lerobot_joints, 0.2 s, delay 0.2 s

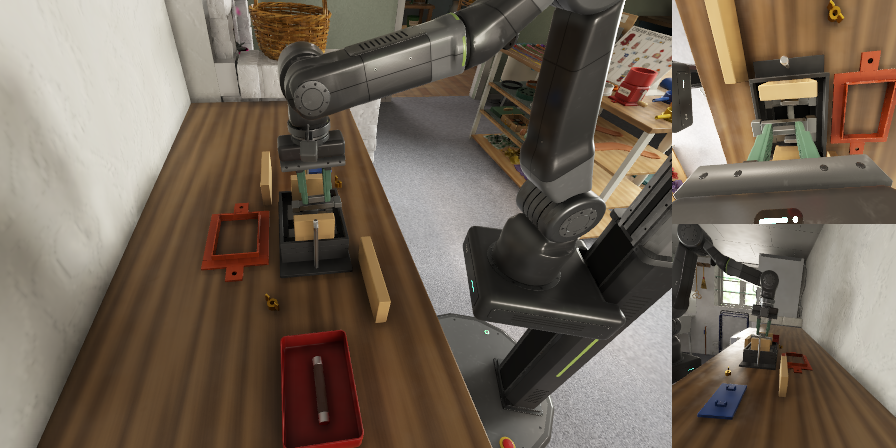R joints -20 31 75 1 78 92, 549 111 115, -7 -1 -100, 95 31 -7, 31. Torso joints 462. Base. Camera 435 614 502, 11 -74 -67, -98 -17 3
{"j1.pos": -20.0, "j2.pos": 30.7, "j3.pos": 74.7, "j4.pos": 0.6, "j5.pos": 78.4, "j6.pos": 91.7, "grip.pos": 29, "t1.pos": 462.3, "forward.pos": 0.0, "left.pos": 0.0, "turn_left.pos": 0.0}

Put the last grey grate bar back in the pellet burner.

{"j1.pos": -20.0, "j2.pos": 33.0, "j3.pos": 75.4, "j4.pos": 0.6, "j5.pos": 75.3, "j6.pos": 91.7, "grip.pos": 19, "t1.pos": 462.4, "forward.pos": 0.0, "left.pos": 0.0, "turn_left.pos": 0.0}
